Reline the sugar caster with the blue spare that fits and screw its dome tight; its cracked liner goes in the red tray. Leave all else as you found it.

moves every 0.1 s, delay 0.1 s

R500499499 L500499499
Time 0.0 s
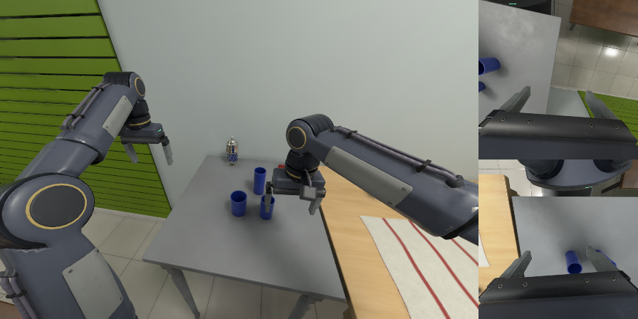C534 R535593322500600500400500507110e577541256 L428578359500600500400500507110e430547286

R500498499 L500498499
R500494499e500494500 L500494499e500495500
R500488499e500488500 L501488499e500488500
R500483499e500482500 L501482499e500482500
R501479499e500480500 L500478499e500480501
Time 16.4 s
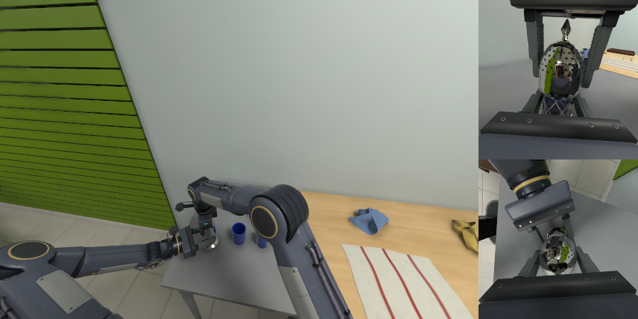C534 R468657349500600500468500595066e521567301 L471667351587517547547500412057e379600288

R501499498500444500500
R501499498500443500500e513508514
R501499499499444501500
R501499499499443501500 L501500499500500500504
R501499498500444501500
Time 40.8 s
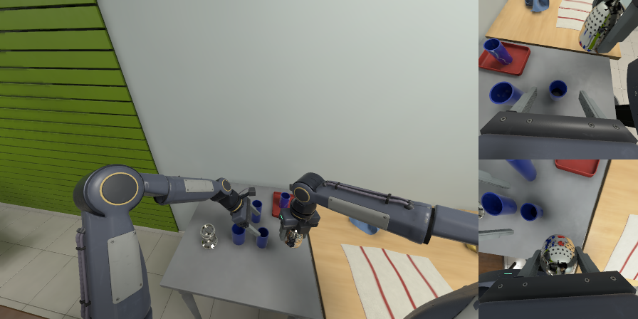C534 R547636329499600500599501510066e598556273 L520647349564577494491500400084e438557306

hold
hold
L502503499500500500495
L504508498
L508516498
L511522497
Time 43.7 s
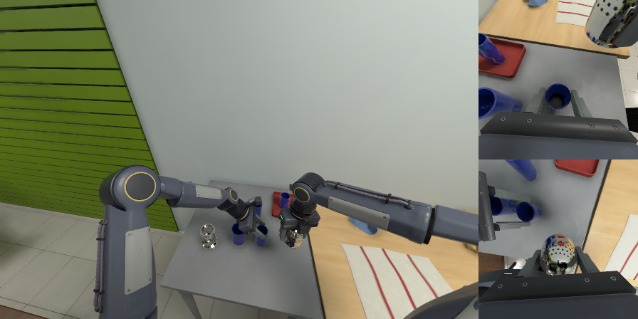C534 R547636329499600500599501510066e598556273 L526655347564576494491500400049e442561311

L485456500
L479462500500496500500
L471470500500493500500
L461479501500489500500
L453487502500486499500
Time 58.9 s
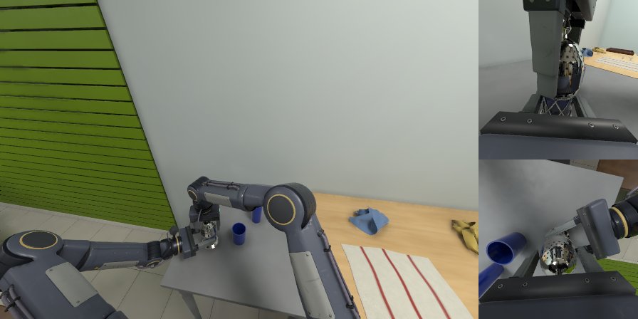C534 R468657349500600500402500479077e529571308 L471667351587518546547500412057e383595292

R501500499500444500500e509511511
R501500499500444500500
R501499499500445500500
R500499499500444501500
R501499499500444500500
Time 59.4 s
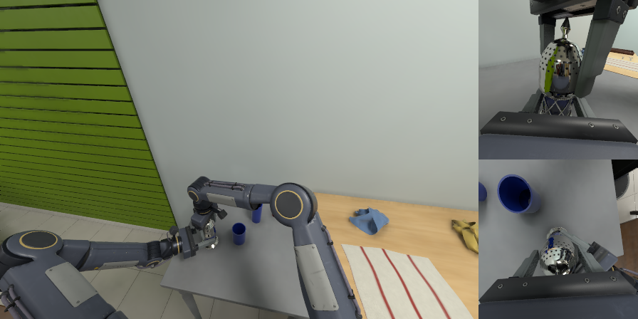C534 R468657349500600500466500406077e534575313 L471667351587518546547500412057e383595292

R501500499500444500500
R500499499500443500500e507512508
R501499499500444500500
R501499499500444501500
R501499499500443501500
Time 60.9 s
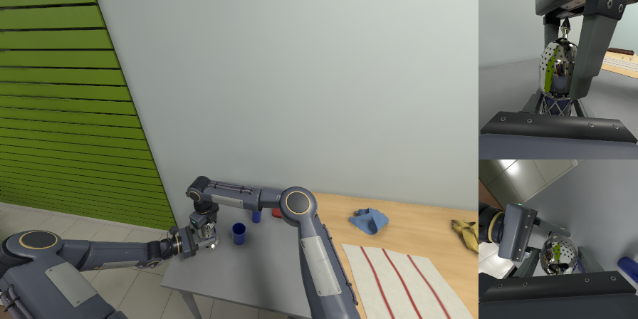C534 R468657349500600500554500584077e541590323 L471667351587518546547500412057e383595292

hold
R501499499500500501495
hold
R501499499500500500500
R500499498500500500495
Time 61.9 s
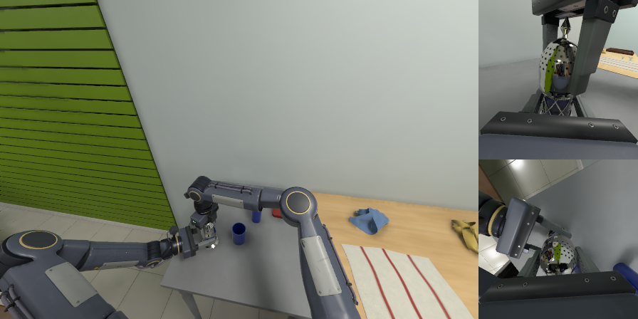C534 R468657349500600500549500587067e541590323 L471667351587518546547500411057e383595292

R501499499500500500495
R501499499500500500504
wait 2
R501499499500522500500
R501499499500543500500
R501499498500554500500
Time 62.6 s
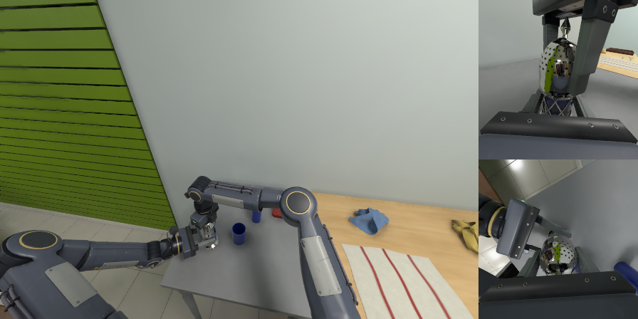C534 R468657349500600500558500582066e541589323 L471667351587518546547500411057e383595292

R501499498500554500500e496492496
R501499499500554500500
R501499499500553500500
R501499499500554500500
R501499499500553500500e495494496
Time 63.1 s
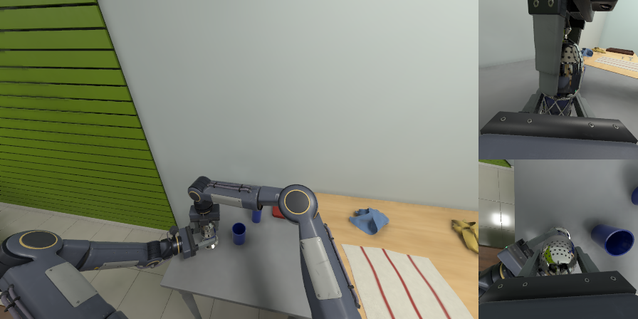C534 R468657349500600500600500498066e540584320 L471667351587518546546500411057e383595292

R501499499500553500500
R501499499500554500500
R501499499500553500500
R501499498500553500500
R501499498500553500500e494493495
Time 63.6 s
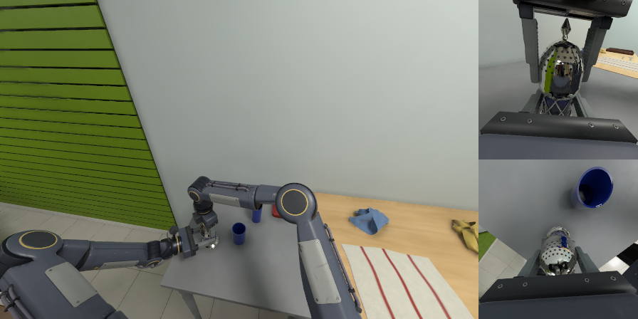C534 R468657349500600500556500417066e537579317 L471667351587518546546500411057e383595292

R501499498500554500500
R501499499499553500500
R501499499499554500500
R501499498500553500500
R501499498500553500500
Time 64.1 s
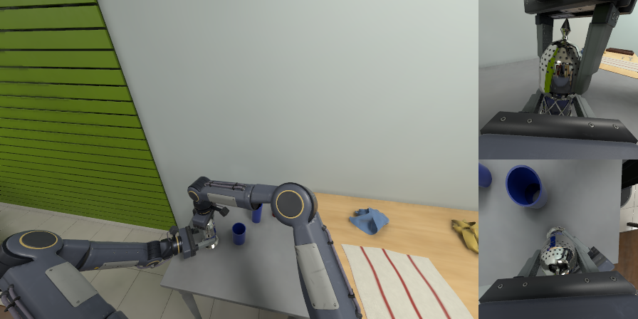C534 R468657349500600500463500407066e534575313 L471667351587518546546500411057e383595292

R501499498500553500500e493495494
R501499498499554500500
R501499498499553500500
R501499498500554500500
R501499498500553500500
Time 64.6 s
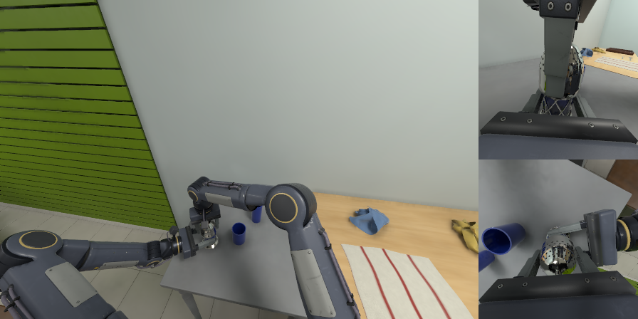C534 R468657349500600500402500478066e530571309 L471667351587518546546500411057e383595292

R501499498500554500500
R501499498500554500500
R501499498500554500500
R501499499500553500500e491497493
R501499499500553500500
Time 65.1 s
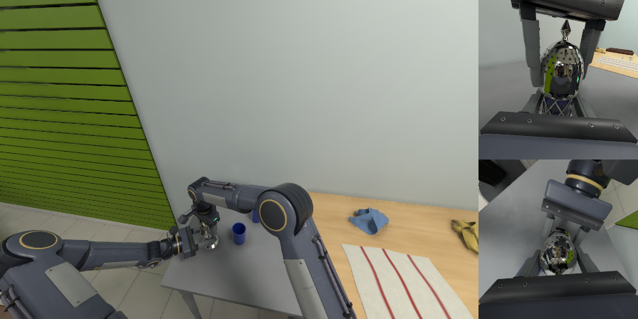C534 R468657349500600500427500568066e524568304 L471667351587518546546500411057e383595292

R501499499500553500500
R501499498500553500500
R501499498500546500500
R501499498500540500500
R501499499500529500500
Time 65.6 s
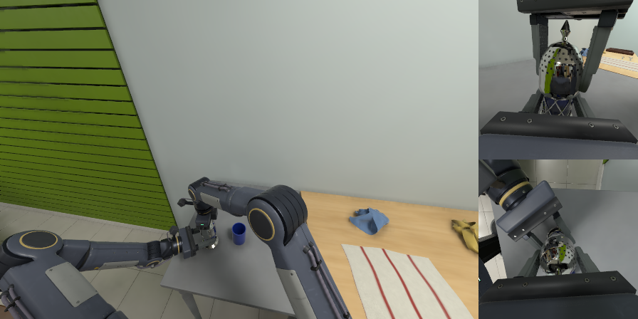C534 R468657349500600500512500599066e519566299 L471667351587518546546500411057e383595292

R501499499500523499500
R501499499500516499500
R501499499500511500500
R501499499500506500500
hold
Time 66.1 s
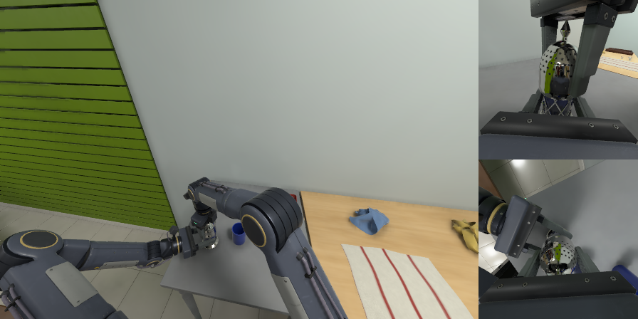C534 R468657349500600500547500588066e516566297 L471667351587518545546500411057e383595292

hold
R501499499500502500513
hold
hold
hold
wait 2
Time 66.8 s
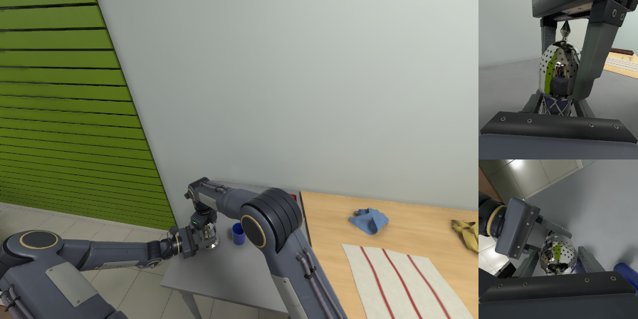C534 R468657349500600500549500587079e516566296 L471667351587518546547500411057e383595292

R501498499500499500511
R501493499500497500500
R501485499500494500500
R501474499501489500500
R501465499500484501500
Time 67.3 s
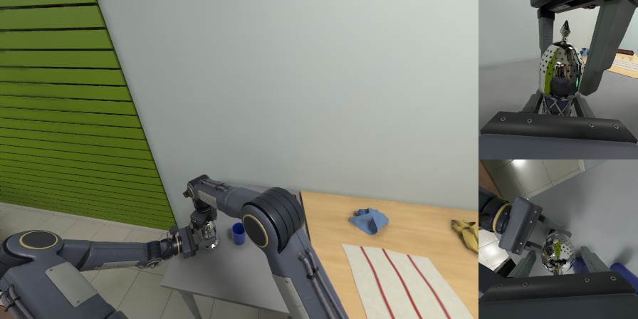C534 R468653349500600500544500590090e517565296 L471667351587518546547500411057e383595292

R501460498500482500500
R502458499500481500500e512492499
R507462497500482500500
R517469495500484500500 L501498499
R533480490500487500500 L501494499
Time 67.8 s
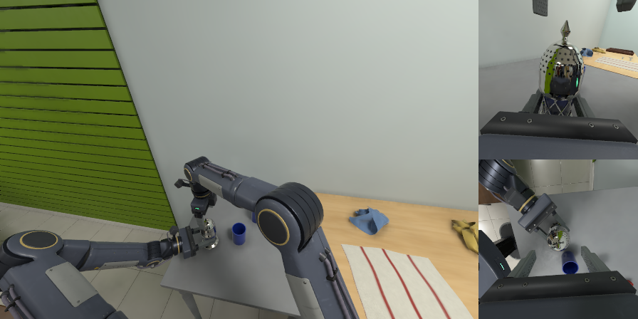C534 R470634349500600500513500599090e523560294 L471667351587518546547500411057e383596292

R546490486500490500500 L502490502
R554496484500491500500 L505490514500499500500
R555497484500491500500 L509493528500497500500
R553496485500492500500 L511496537501496499500
R554496485500492500500 L512498541501496499500
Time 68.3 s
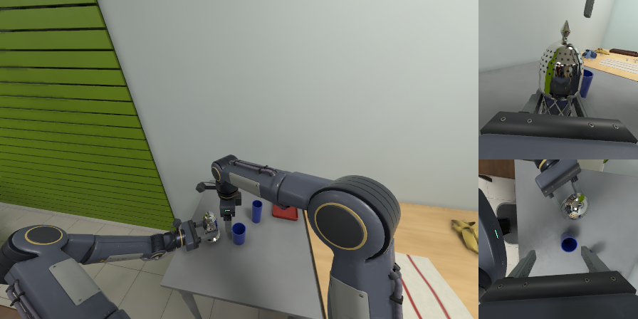C534 R494630342500600500495500600090e541548286 L473664359586518548549500413057e385594294

R554496484499492499500 L512498543501495500500
R554496484499491499500 L512498543500495501500
R554496484500491499500 L512498543500495500500
R555496484500491500500 L512498543500495500500
R553496485500492500500 L512498542500495500500
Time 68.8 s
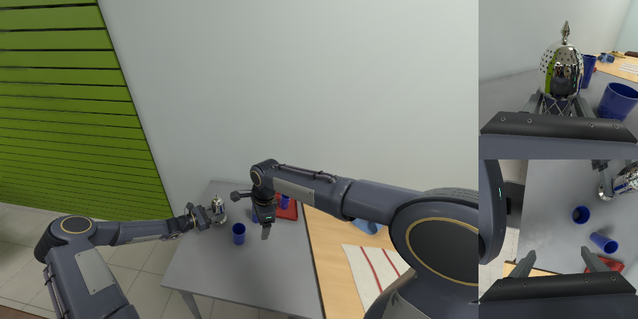C534 R522628334500600501479500598090e560542274 L479664382582518554555500417057e391600306

R551496486500492500500 L512498542501496500500
R545497487500493499500 L512498543501496500500
R537498489499494499500 L511498543500495500500
R525498492499496500500 L511498542500495500500
R516498494500498500500 L511499544501495500500
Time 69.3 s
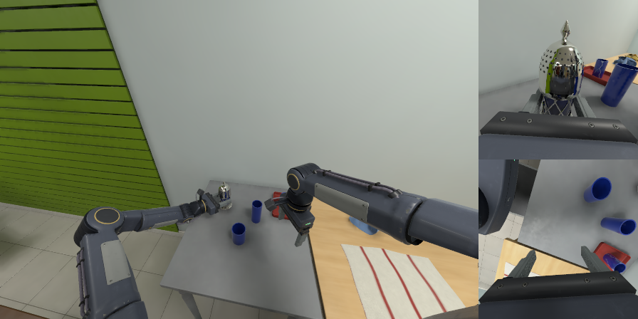C534 R545627328500600500466500594090e573541261 L485664405577518561562500421057e401605317

R507499497 L511499542501495500500
L511499543500495500500
L511498542500495500500
L510499541500496500500
L509501535501496500500
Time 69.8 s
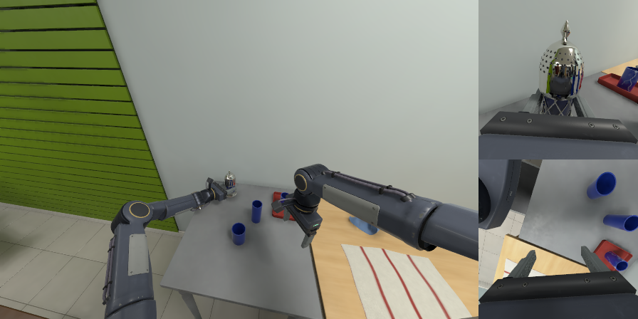C534 R547627328500600500466500594090e575541259 L491664427573518566568500426057e416611328

L507503527501497500500
L503505514
L500505505500499500500
L499504500
hold
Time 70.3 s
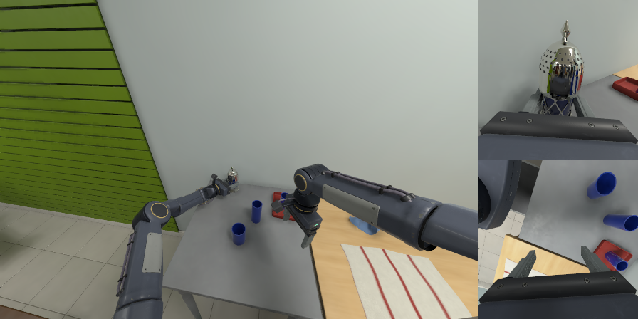C534 R547627328500600500466500594090e575541259 L493667437570517569570500429057e427617333

hold
L500500498500500500513
hold
hold
hold
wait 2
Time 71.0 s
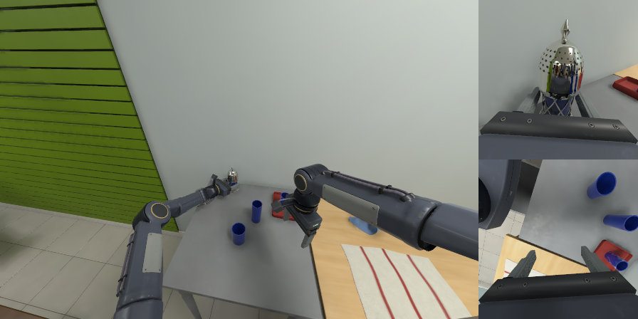C534 R547627328500600500466500594090e575541259 L493667437570518569570500429070e427617333

L498498497500500500520
L494495493
L487490486
L480486478
L476485475
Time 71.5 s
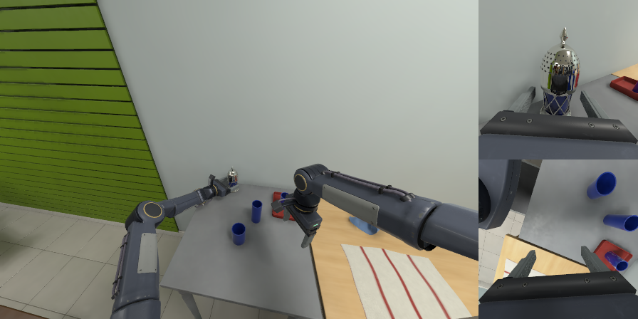C534 R547627328500600500466500594090e575541259 L489665433570518569570500429090e423615332

L477485475
L482488479
L488491486
L494495492
L498498496
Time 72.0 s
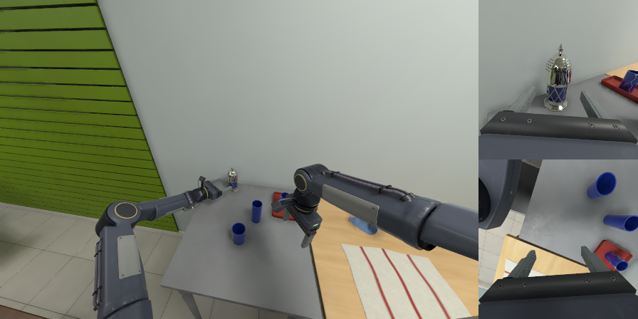C534 R547627328500600500466500594090e575541259 L480659424570518569570500429090e410607324

hold
hold
hold
hold
hold
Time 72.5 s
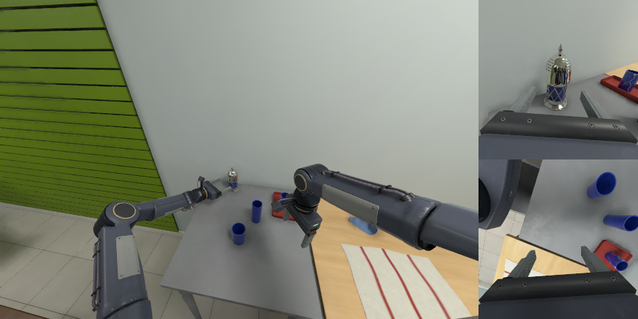C534 R547627328500600500466500594090e575541259 L479659423570518569570500429090e409606323

hold
hold
hold
hold
hold
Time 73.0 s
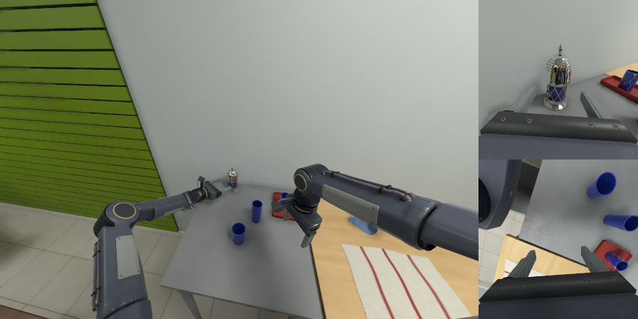C534 R547627328500600500466500594090e575541259 L480659423570518569570500429090e409606323

done
